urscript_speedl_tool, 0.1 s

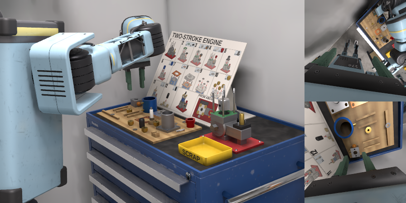R -89 469 1754, 0 100 0, -89 0 -46, 41. L -305 80 1588, 0 100 1, 93 0 -38, 110. Base. Camera 558, -2 29 96, 100 6 0

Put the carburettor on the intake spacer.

speedl(in_tool([-0.025, 0.001, 0.050, 0.02, 0.00, 0.11]), a=5) # right
rq_move(160) # right
speedl(in_tool([0.000, 0.000, 0.000, 0.00, 0.00, 0.00]), a=5) # left
rq_move(0) # left
set_base([0.000, 0.000, 0.00])
